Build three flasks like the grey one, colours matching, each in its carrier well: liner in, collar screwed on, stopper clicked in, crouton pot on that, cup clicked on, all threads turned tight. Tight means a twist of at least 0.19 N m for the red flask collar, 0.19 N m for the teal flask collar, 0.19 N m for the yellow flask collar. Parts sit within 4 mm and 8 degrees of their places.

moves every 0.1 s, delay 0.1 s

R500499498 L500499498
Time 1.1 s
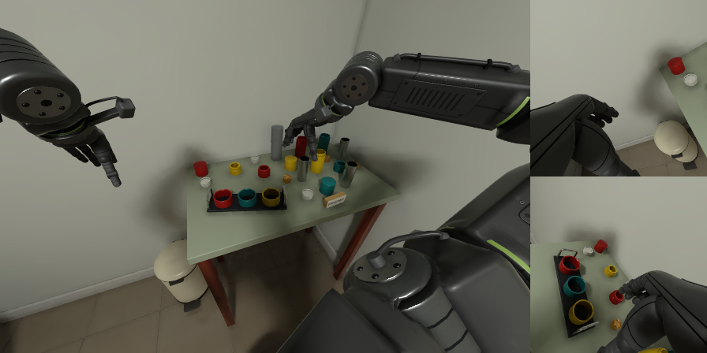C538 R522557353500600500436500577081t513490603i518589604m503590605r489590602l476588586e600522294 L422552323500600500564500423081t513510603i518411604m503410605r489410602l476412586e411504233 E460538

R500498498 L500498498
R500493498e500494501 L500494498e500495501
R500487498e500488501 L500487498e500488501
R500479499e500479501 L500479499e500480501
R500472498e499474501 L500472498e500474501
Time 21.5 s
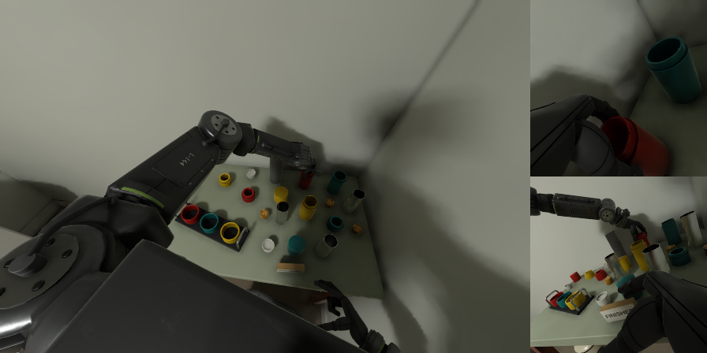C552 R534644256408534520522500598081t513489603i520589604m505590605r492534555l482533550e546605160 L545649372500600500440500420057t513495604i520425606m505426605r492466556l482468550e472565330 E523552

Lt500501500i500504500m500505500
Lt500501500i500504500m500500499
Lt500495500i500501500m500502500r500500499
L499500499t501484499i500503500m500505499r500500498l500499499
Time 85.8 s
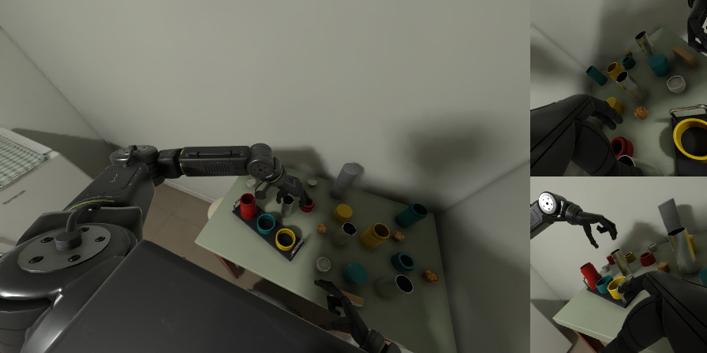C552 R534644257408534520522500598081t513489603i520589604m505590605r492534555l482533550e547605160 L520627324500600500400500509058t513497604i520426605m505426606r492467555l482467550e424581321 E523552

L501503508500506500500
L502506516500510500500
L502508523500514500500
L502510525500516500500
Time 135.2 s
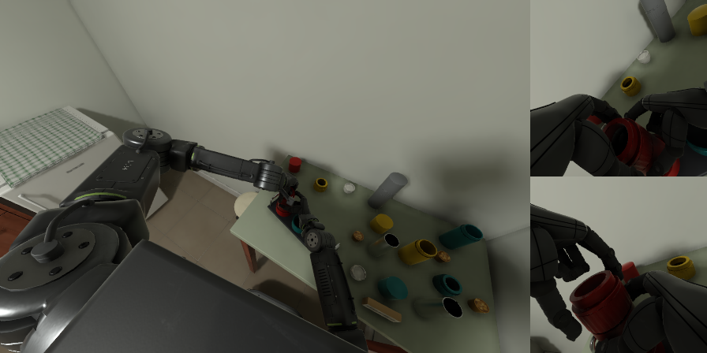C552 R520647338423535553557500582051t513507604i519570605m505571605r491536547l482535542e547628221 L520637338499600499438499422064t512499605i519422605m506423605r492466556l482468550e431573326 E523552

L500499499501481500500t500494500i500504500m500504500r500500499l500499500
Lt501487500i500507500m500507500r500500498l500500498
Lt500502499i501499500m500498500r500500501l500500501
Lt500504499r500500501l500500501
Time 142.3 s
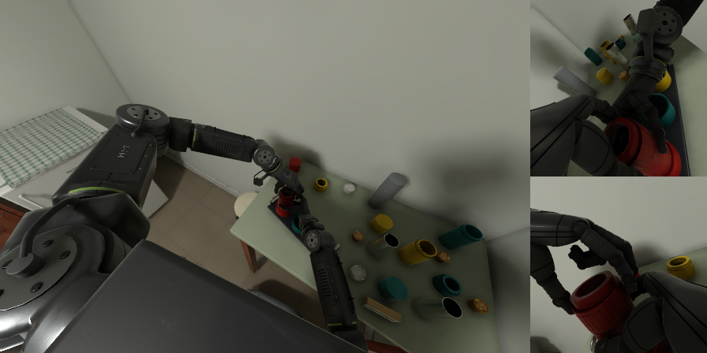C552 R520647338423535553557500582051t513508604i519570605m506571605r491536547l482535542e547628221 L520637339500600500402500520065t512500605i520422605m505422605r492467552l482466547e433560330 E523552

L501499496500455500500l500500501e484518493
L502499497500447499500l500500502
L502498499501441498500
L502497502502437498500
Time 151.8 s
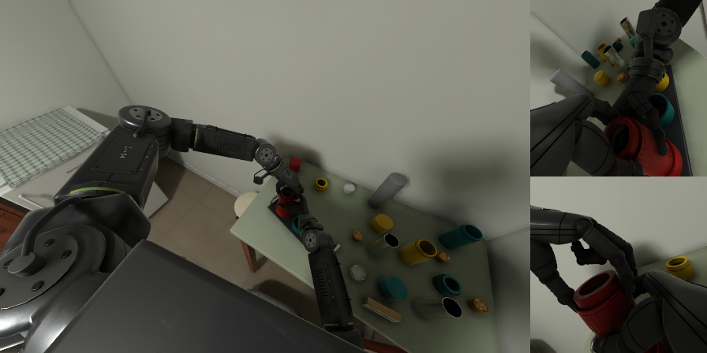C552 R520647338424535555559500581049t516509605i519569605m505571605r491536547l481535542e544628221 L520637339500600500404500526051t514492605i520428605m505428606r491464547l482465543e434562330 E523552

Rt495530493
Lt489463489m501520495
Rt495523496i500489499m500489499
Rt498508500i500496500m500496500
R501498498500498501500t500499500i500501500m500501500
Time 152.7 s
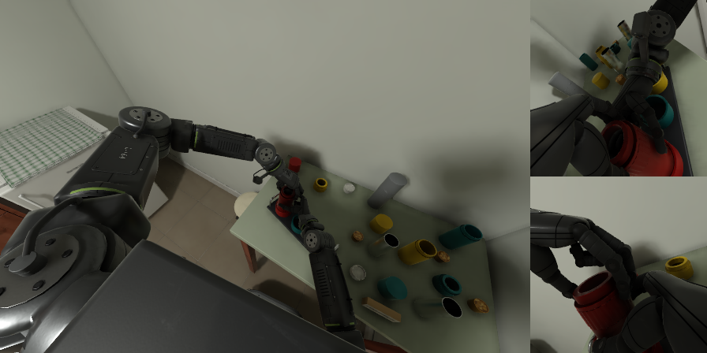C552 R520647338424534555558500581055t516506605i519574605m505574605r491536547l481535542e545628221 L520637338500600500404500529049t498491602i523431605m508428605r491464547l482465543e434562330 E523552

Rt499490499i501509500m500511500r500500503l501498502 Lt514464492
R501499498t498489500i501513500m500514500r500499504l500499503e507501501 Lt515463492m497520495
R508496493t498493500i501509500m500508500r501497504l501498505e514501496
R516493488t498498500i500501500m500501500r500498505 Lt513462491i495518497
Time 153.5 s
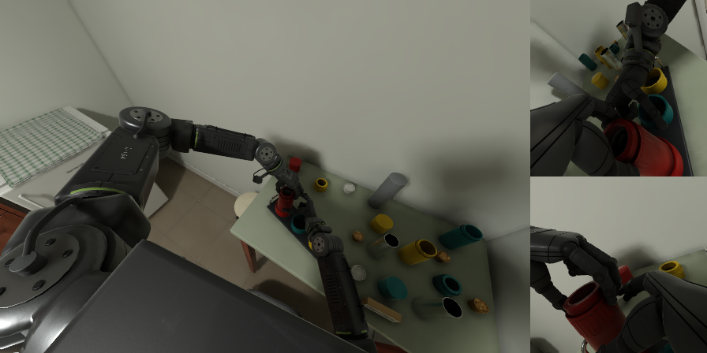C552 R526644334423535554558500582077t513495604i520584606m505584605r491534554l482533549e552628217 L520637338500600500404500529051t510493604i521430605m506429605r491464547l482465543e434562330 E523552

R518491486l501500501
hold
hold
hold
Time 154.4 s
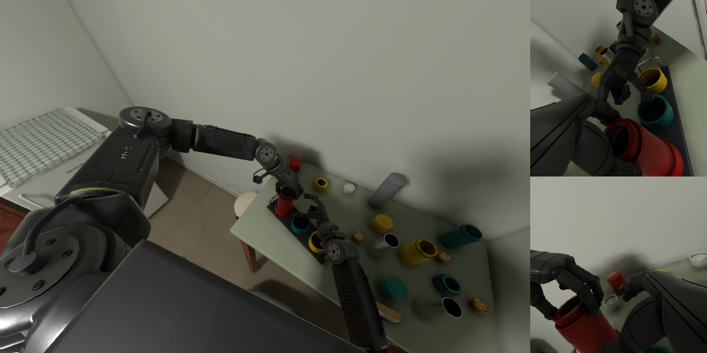C552 R533641329423534554557500582076t513495604i520584605m505584605r492534556l482533550e557628211 L520637338500600500404500529051t512494605i520430605m506430605r491464547l482465543e434562330 E523552

R527506451491492503500e499497464
R532499429492486503500e498492449
R531487411496479502500e498488440
R526474404503475501500e499483438
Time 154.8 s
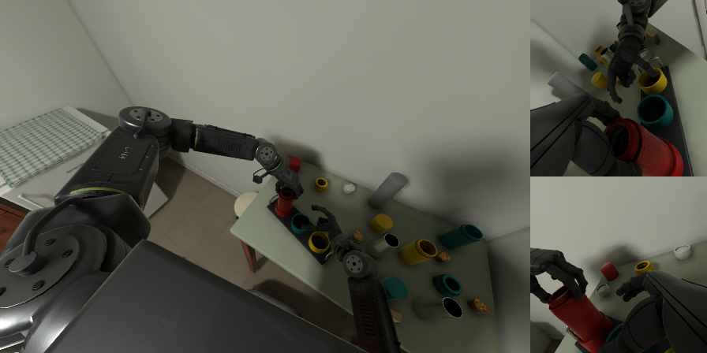C552 R540643315418537544551509586076t513495604i520584605m505584605r492534556l482533550e557627203 L520637338500600500404500529051t513494605i520430605m506430605r491464547l482465543e434562330 E523552

R518466408508473500500e500482444
R511466426511477499500e501484457
R505475450509484499500e501489473
R502485473e501494487
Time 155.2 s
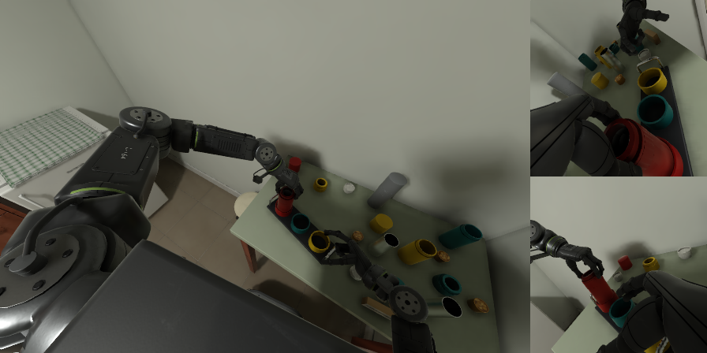C552 R545634289410535525528503596076t513495604i520584605m505584605r492534556l482533550e556622185 L520637339500600500404500529051t513494605i520430605m505430605r491464547l482465543e434562330 E523552

hold
hold
hold
hold
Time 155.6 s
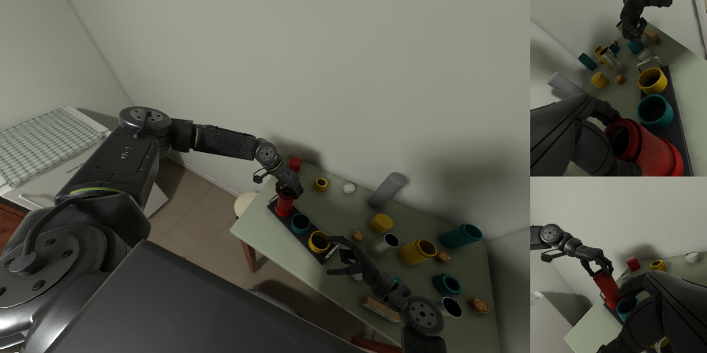C552 R546631284409534522523500597076t513495604i520584605m505584605r492534556l482533550e556620181 L520637339499600500404500529051t513494605i520430605m505430605r491464547l482465543e434562330 E523552

R496504490 Lt503469494i498515498m500513497
R492509479 L500500499500501500500t501489500i499505500m500505500
R485516463 Lt500501500i500499500m500499500
R480521450 Lt500501500i500499500m500499500
R476525442500499500500e482467452 Lt500501500i500498500m500498500
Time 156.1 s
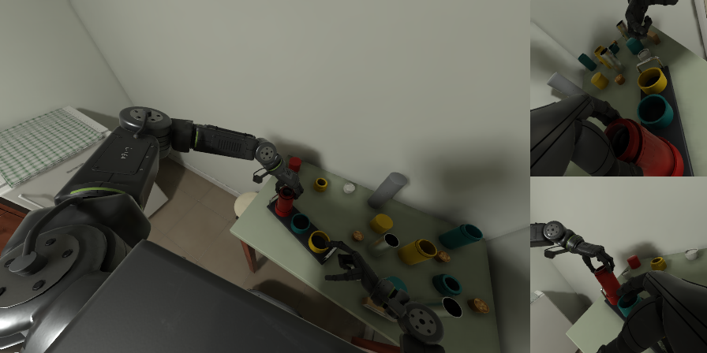C552 R544634279409534522523500597076t513495604i520584605m505584605r492534556l482533550e554618177 L520637339499600500405499530054t513496605i520429605m505429605r491464547l482465543e434562330 E523552

R475526441e484464454 L500498498t500501500i500498500m500498500
R478522449 L500492499t500505499i500495500m500494500r500501501l500500501
R483518459 L500485499t500509499i500490500m500489500r500500503l500501503e498489501
R489511474 L500475499t500509499m500491500r500501504e496484501
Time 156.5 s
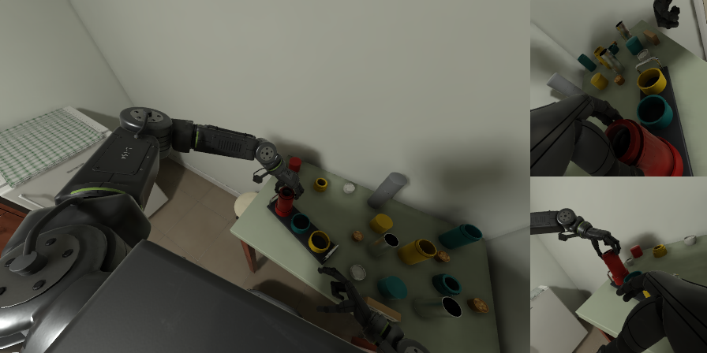C552 R537641263409534521523500597076t513495604i520584605m505584605r492534556l482533550e548608164 L520637339499600500405500530060t513498604i520426605m505426605r491464547l482465543e434562330 E523552

L499469499t500504500i499495500m500495500l501502504e495480501
L499469499t500499501r500502504l500500503e494483500
L500474499
L500483499r500501503l500500501
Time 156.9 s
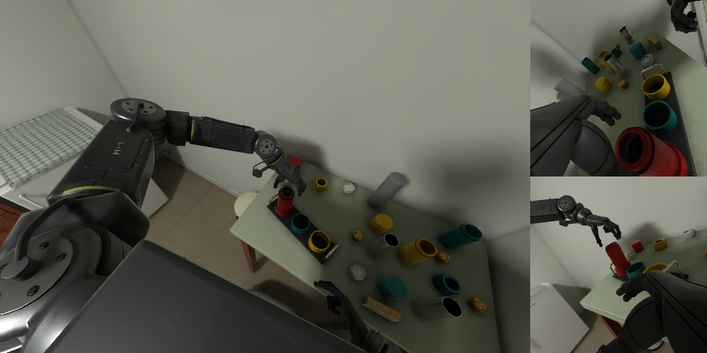C552 R534644257409534521523500597076t513495604i520584605m505584605r492534556l482533550e545605160 L520629339500600500405500530076t513506604i520417605m505418605r491465552l482467547e433557330 E523552

L500490499l500500501
hold
Lr500500501
Ll501500501
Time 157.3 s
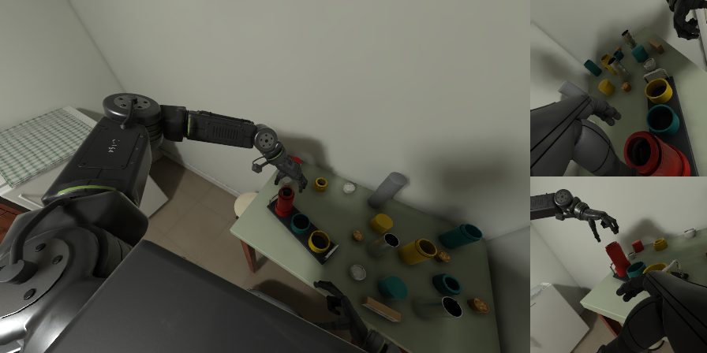C552 R534644257408534521522500597076t513495604i520584605m505584605r492534556l482533550e545605160 L520624339499600500405499530074t513504605i520417605m505418605r491466555l481466549e432555330 E523552

hold
B500500499
Ll500501500 B502497493
B504491481
B507484467
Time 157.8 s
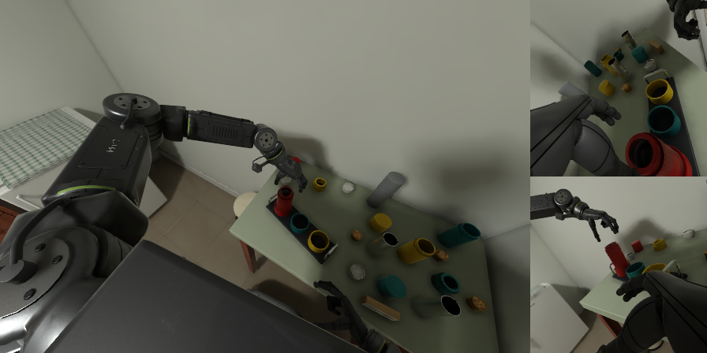C552 R534644257409535521522500597076t513495604i520584605m505584605r492534556l482533550e546605160 L520624339500600500405500530074t513504605i520417605m505418605r492466556l482467550e432555330 E523552

B509477453
B511472441
B513467432
B514465426
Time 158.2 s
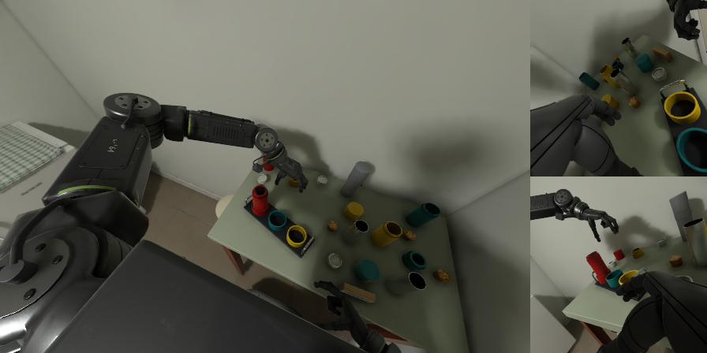C552 R535644256409535521522500597076t513495604i520584605m505584605r492534556l482533550e546605161 L521624339500600500405500530074t513504605i520417605m505418605r492466556l482467550e428555328 E523552

B515462422
B514462420
B514463422
B513465426
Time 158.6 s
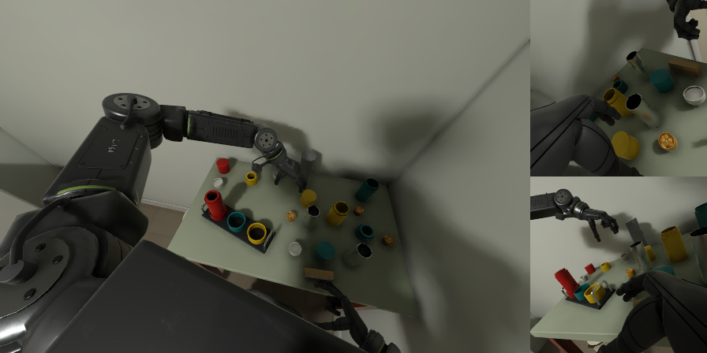C552 R534644256409535521522500597076t513495604i520584605m505584605r492534556l482533550e545605161 L520624339499600500405500530074t513504605i520417605m505418605r492466556l482467550e427555328 E523552

B513468434
B511473443
B509479455
B506485468
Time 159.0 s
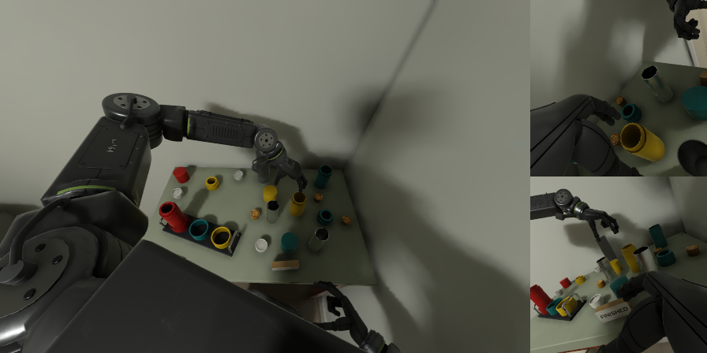C552 R533644256408534521522500597076t513495604i520584605m505584605r492534556l482533550e544604160 L520624339499600500405499530074t513504605i520417605m505418605r492466556l482467550e428555329 E523552

B504491482
hold
hold
hold
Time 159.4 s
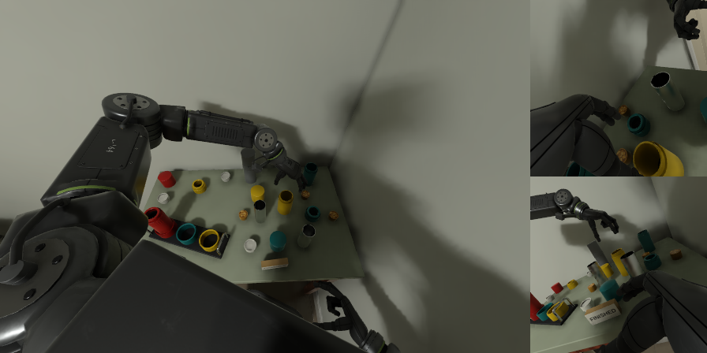C552 R534644257408534521522500597076t513495604i520584605m505584605r492534556l482533550e545604160 L520624339499600500405499530074t513504605i520417605m505418605r492466556l482467550e431555330 E523552

hold
hold
hold
hold
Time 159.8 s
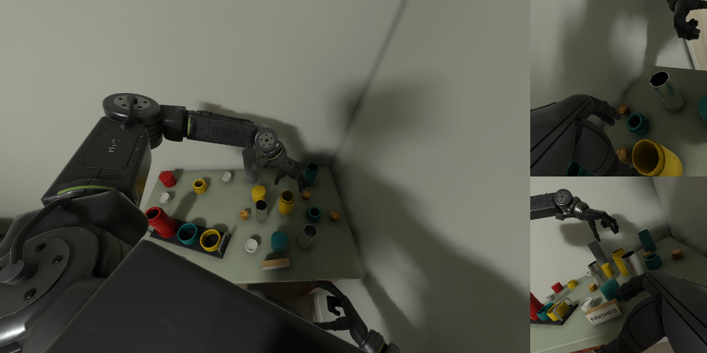C552 R534644257409534521522500597076t513495604i520584605m505584605r492534556l482533550e546605160 L520624339499600500405500530074t513504605i520417605m505418605r492466556l482467550e432555330 E523552

hold
hold
L504501505500496500500
L510502511500492500500
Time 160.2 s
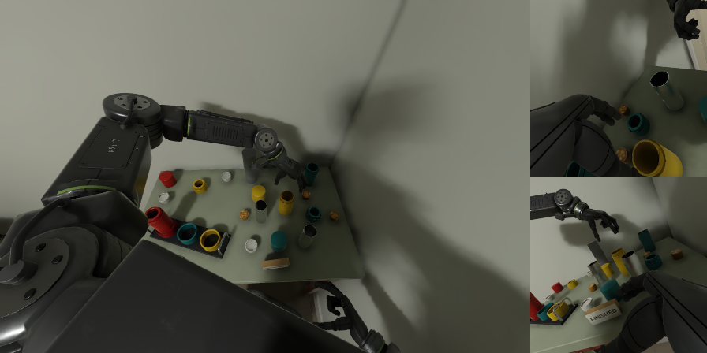C552 R534644257409535521522500597076t513495604i520584605m505584605r492534556l482533550e546605160 L520624339500600500405500530074t513504605i520417605m505418605r492466556l482467550e432555330 E523552

L518504520500485500500
L524506527500480500500
L528507532501476500500t500495501i500503501m500502500
L530507535501475500500t500499500i500501500m500501500e533497506
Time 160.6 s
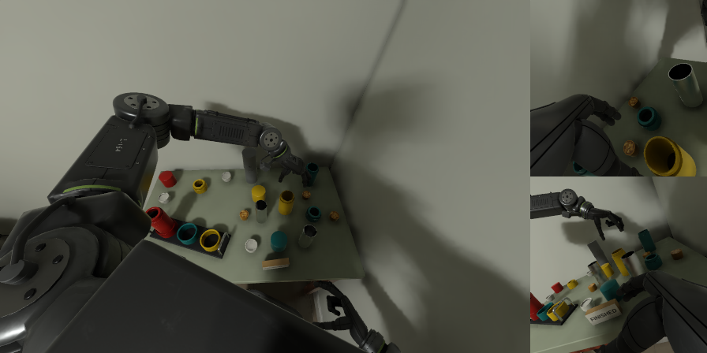C552 R534644257409535521522500597076t513495604i520584605m505584605r492534556l482533550e546605160 L525626345499600499401499515074t513504605i520417605m505418605r492466556l482467550e436556331 E523552

L531507536501474499500t500494501i500503501m500503500r500500499e535494505
L531507536501474499500t500488501i500506501m500506500r500500498l501499498e538493504
L531508536501473499500t500502499i500499499m500499499r500499500l501500500
L531507537501473499500m500497500r500500501l500500501
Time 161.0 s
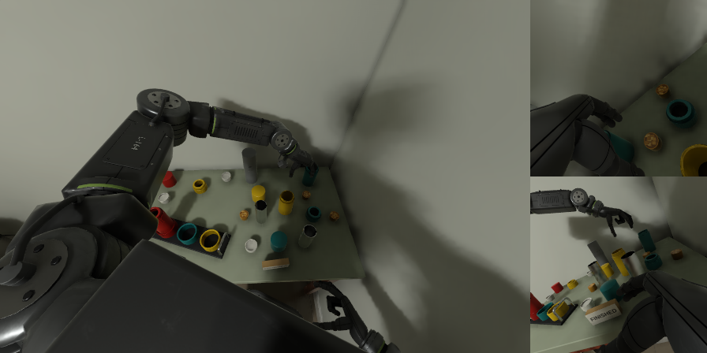C552 R534644257409535521522500597076t513495604i520584605m505584605r492534556l482533550e545605160 L535629356499600499401499489060t513495606i519422607m505422605r492466554l482467549e446555333 E523552

L531507537501473500500m500496500
L531507537501474500500
L530507536501474500500
L528508533502476499500
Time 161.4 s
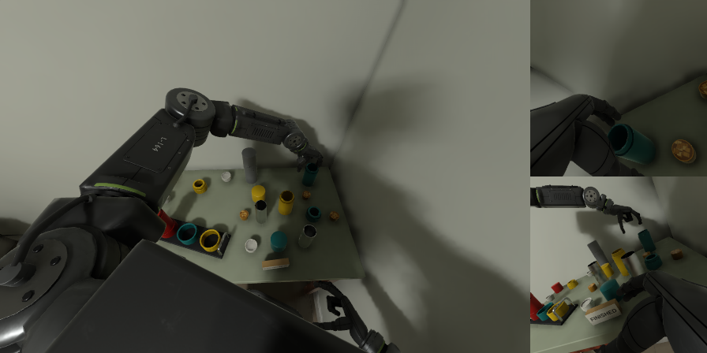C552 R534644257409535521522500597076t513495604i520584605m505584605r492534556l482533550e545605160 L544631367499600499407499462072t513503604i520418605m505418605r492466556l482467550e459555333 E523552

L522512526502481499500
L515515518502487499500
L508513510501492500500
hold
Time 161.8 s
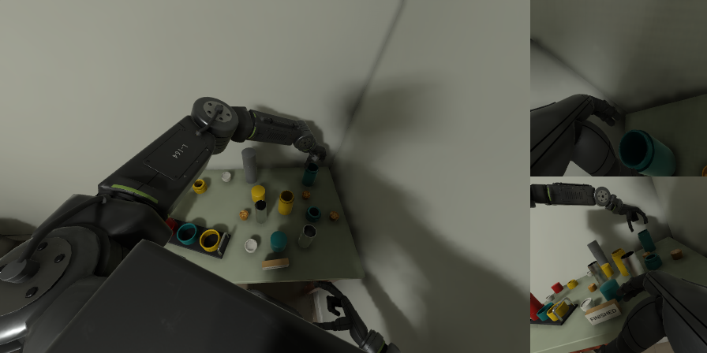C552 R534644257408534521522500597076t513495604i520584605m505584605r492534556l482533550e545605160 L550635375500600500416500445072t513503604i520418605m505418605r492466556l482467550e470559331 E523552

hold
hold
L500500499
hold
hold
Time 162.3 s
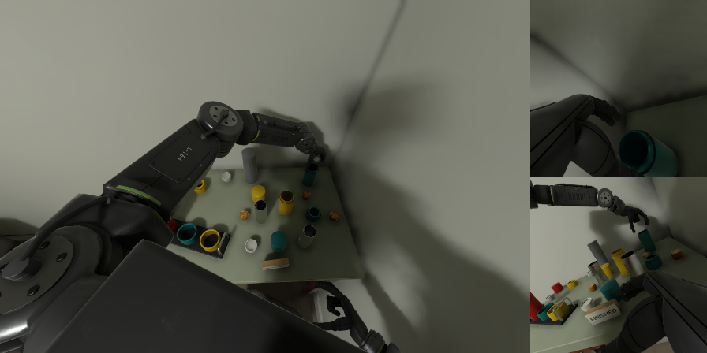C552 R534644257408534521522500597076t513495604i520584605m505584605r492534556l482533550e545605160 L551636376500600500418500443072t513503604i520418605m505418605r492466556l482467550e473560330 E523552

L499507500
L498514501
L498523501
L498527500t500496500i500505500m500503500
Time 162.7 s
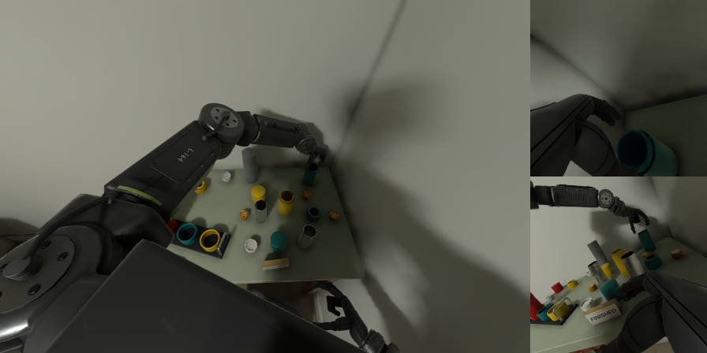C552 R534644257408534521522500597076t513495604i520584605m505584605r492534556l482533550e545605160 L551638376500600500418500443072t513503604i520418605m505418605r492466556l482467550e474562330 E523552

L499527499t500494500i500507500m500505500
L500524499t500494500i500507500m500505500
L500517499t500494500i500507500m500505500
L499509499501501500500t500494500i500507500m500505500
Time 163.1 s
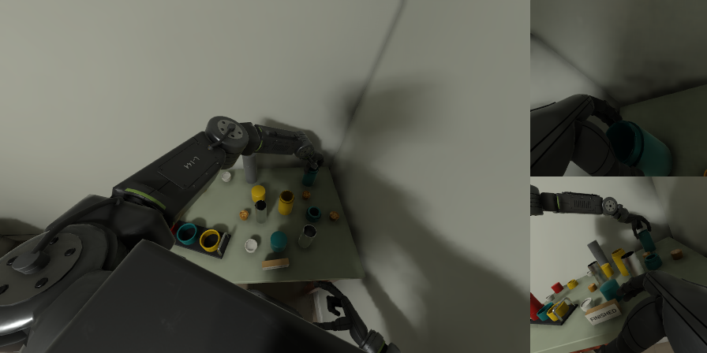C552 R534644257408534521522500597076t513495604i520584605m505584605r492534556l482533550e545605160 L551646376500600500418500443062t513498604i519425605m505423605r492466556l482467550e476568328 E523552

Lt499494500i500506500m500505500
Lt499500500i500501500m500505500
Lm500505500
Lt501494500i500503500m500502499
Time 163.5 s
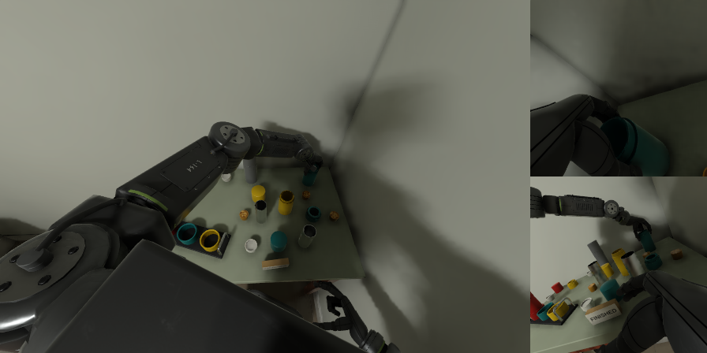C552 R534644257408534521522500597076t513495604i520584605m505584605r492534556l482533550e545605160 L551648377500600500418500443054t512495604i520428605m505428605r492466556l482467550e476571327 E523552

Lt501484499i500507500m500504499r500500498l501500498
Lt502475498i499511500m500508499
Lt502474497i499512500m500510499r500500497
Li499514499m500512498l501500498
L499498499r500500498
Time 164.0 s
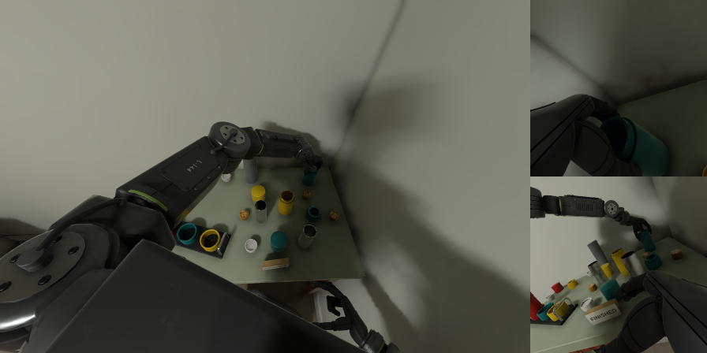C552 R534644257408534521522500597076t513495604i520584605m505584605r492534556l482533550e545605160 L551648377500600500417500444052t513493605i520429605m505428605r492466553l482467548e477571327 E523552

L494491498r500500498l500500498
L487482496r500500498l500500498
L472472492e465462516
L457466487r500500498l500500498e448455517
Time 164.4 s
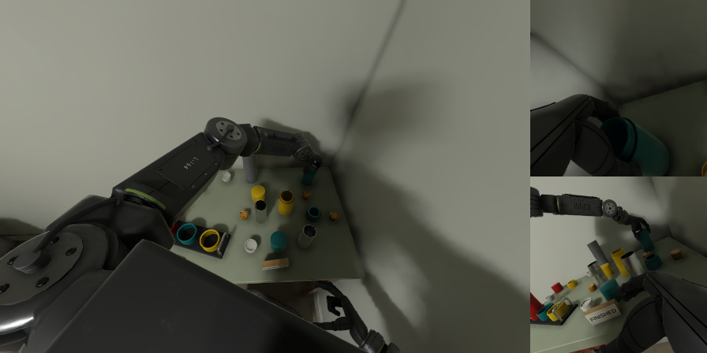C552 R534644256408534521522500597076t513495604i520584605m505584605r492534556l482533550e545605159 L549646376500600501417500443051t513493605i520429605m506429605r492467551l482467546e474568328 E523552

L445462484e435458515
L439461481e428461509
L437460481r500499498l500499499
L437460480
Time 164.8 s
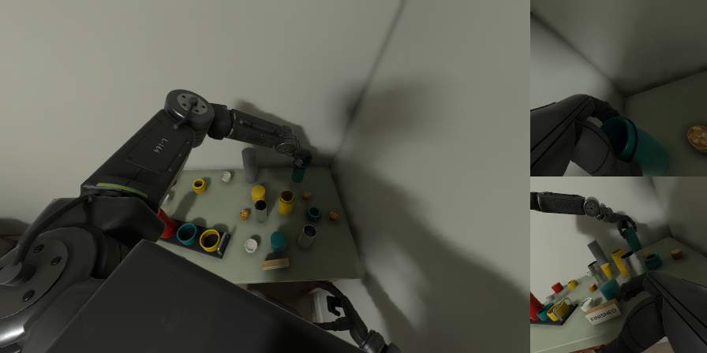C552 R534644256408534521522500597076t513495604i520584605m505584605r492534556l482533550e545605159 L534635372500600501418501443051t513493605i520429605m506429605r492467549l482467544e458556333 E523552

L438460480499500500500
L438460481
L439461481
L442463482e435488476
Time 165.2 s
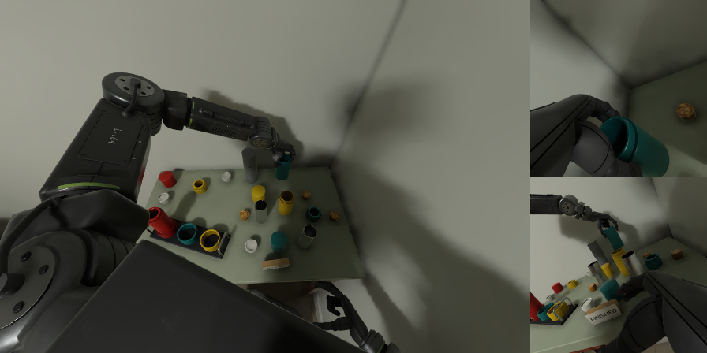C552 R534644257408534521522500597076t513495604i520584605m505584605r492534556l482533550e545605160 L515623367500600501418501443051t513493605i520429605m506429605r492466548l482466543e436547331 E523552

L451469484
L462475487
L476484492
L488491495
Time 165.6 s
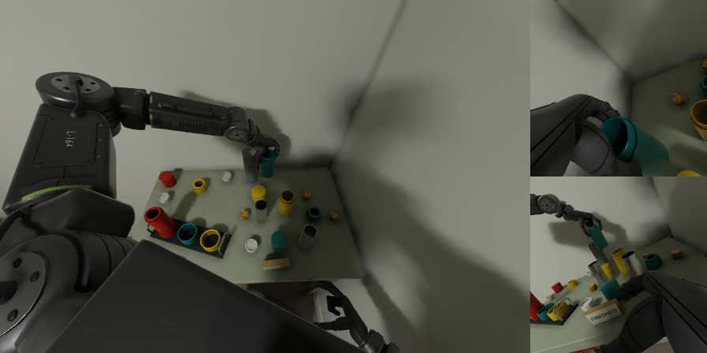C552 R534644257408535521522500597076t513495604i520584605m505584605r492534556l482533550e546605160 L501614363501600501418501443051t513493605i520429605m506429605r492466548l482466543e418544324 E523552

hold
hold
hold
hold
hold
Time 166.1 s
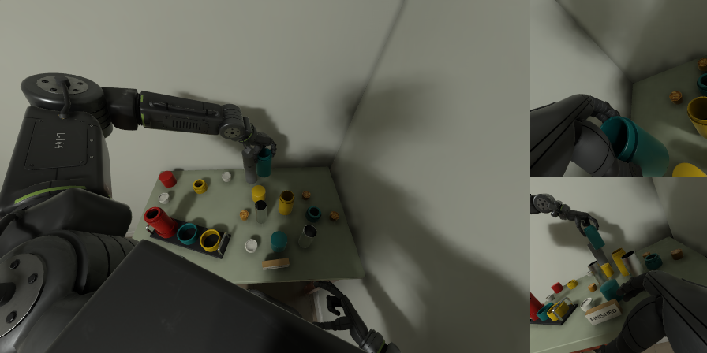C552 R534644257409535521522500597076t513495604i520584605m505584605r492534556l482533550e546605160 L499613362500600500418500443051t513493605i520429605m506429605r492466548l482466543e415543323 E523552

hold
hold
L499499498
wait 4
B499500501
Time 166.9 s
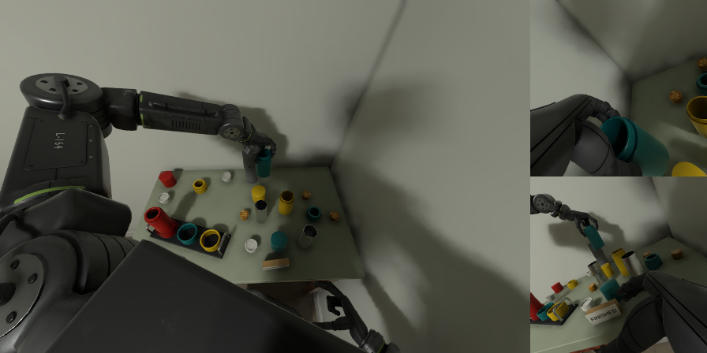C552 R534644257409535521522500597076t513495604i520584605m505584605r492534556l482533550e546605160 L499613362500600500418500443051t513493605i520429605m506429605r492466548l482466543e415543322 E523552

B491497507
B477492518
B463485530
B453482538
